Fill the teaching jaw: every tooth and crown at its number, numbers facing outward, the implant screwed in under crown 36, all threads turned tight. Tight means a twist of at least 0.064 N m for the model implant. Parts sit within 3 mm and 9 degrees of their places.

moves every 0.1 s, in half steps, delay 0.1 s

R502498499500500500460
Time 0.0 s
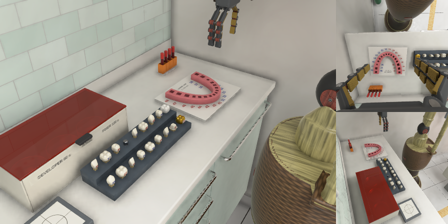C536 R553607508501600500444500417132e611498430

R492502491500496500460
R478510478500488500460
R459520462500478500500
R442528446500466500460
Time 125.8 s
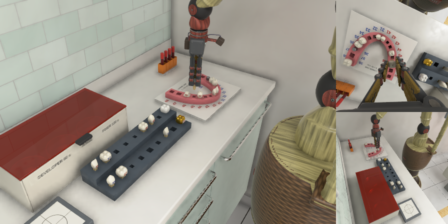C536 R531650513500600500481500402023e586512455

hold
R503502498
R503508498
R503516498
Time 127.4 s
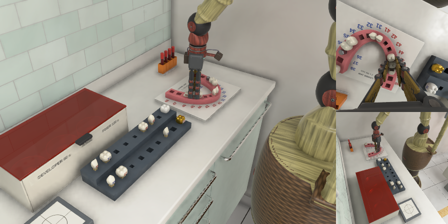C536 R531664513500600500481500402023e580517461

hold
R502502499
R502498499500498500510
hold
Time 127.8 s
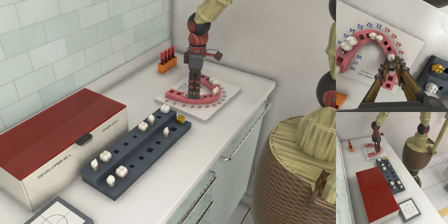C536 R531664513500600500481500402023e580518461

hold
hold
hold
hold
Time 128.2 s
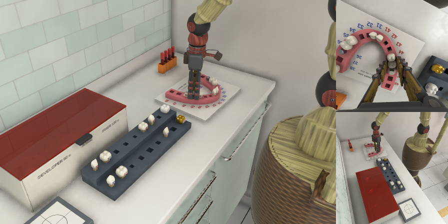C536 R530664513500600500482500402033e580518461

hold
Re492496507
hold
hold
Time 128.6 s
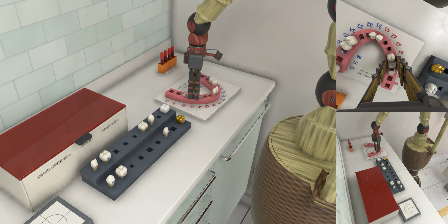C536 R531664513500600500482500402033e580517461

hold
R503474498
R501452497
R491430485500496500500
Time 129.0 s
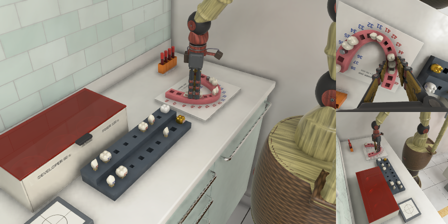C536 R531661513500600500482500402033e580516461

R479428461500488500491
R456440433500480500500
R438464407500476500500
R427486392499472498500
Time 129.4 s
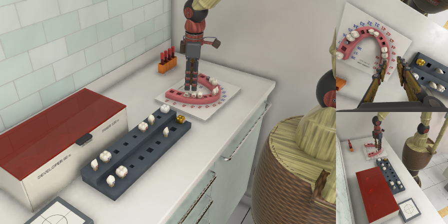C536 R524649503500600501492501400029e584511452

R424494391498468501500
R427496392498466501500
R429496391497464502500
R429496391497462502500
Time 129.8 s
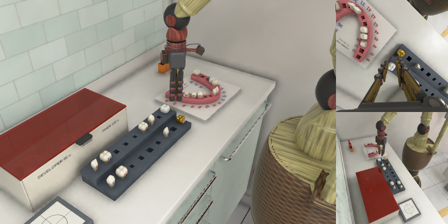C536 R509648482501600501514501401024e579510443

R429498391498462501500
R427498392498462501500
R427498392498462501500
R428496394497462502500
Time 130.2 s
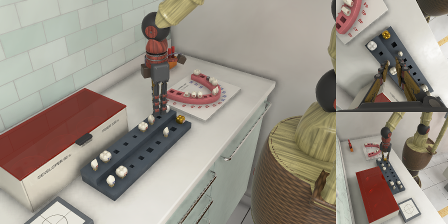C536 R493648459501600501539501408024e572512436

R430498393497462502500
R430498393497464502500
R427498392498464501500
R425498393498466501500
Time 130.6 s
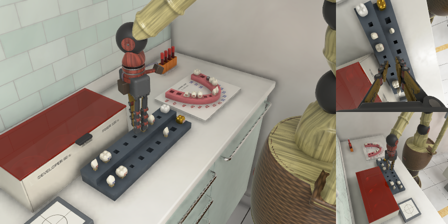C536 R478648438501600501562500421024e563515428

R426498395498468501500
R429498403497472502500
R429496414498476504500
R431500438499482503500
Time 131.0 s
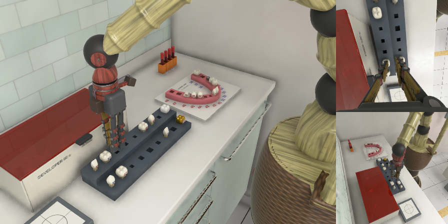C536 R462648417501600501577500436024e553521420

R439504459498488501500
R461514481498494501500
R485522495
R503514501
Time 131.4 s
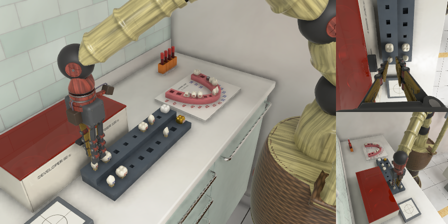C536 R451651409501600501582500442024e543528415

hold
hold
R503498501
hold
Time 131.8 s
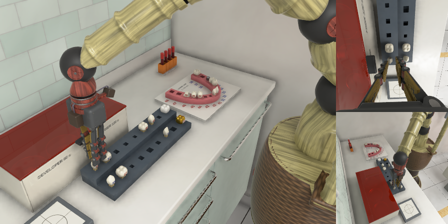C536 R452652409500600500582500442024e543529415

hold
hold
hold
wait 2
R502506503
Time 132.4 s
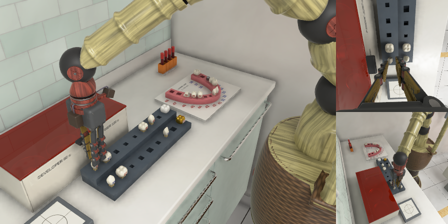C536 R452652410500600500582500442024e543529415

R500516504
R499524505
R498524504
R500522504
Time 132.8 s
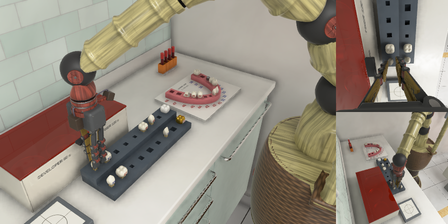C536 R451655410500600500582500442024e541530416

R502518503
R503508501
hold
hold
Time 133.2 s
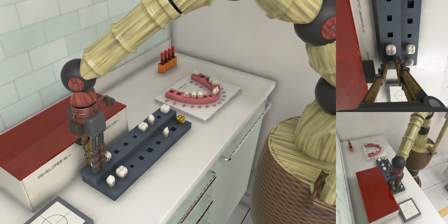C536 R451660411500600500582500442024e539533416

R503496501498500501476
hold
hold
hold
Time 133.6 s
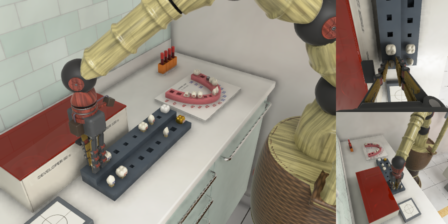C536 R451660411500600500581500442024e539532416

hold
hold
hold
hold
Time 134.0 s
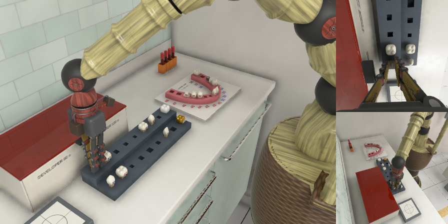C536 R451660411500600500582500442017e539532416

hold
hold
hold
R503474501
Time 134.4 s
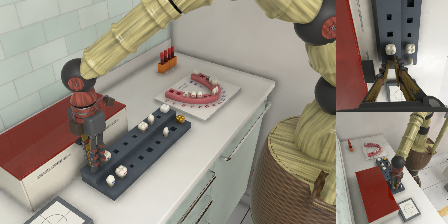C536 R451660411500600500582500442017e539532416

R505452501
R512424505501502502500
R529418510502504499500
R558436535500508500500
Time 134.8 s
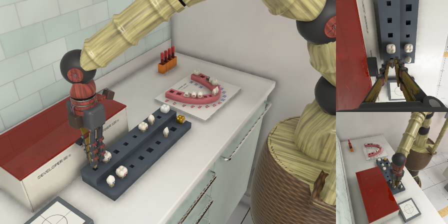C536 R451652411499600500581500442017e543528416

R586470563499510498500
R599492585499512498500
R594494596501512497500
R590498598502514499500
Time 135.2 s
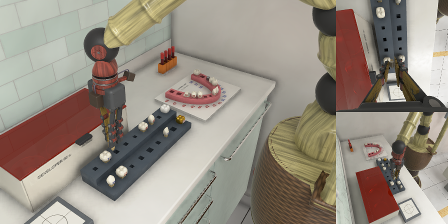C536 R466644422499600499577501437017e556518421

R587498600502514499500
R587498600502514499500
R588496601501516497500
R590498600501516497500
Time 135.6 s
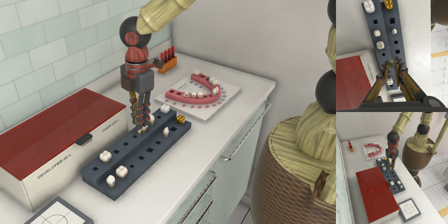C536 R484644442499600499571500430017e569512428

R588498601502516499500
R588498601503516498500
R588496601503516498500
R588498601502516499500
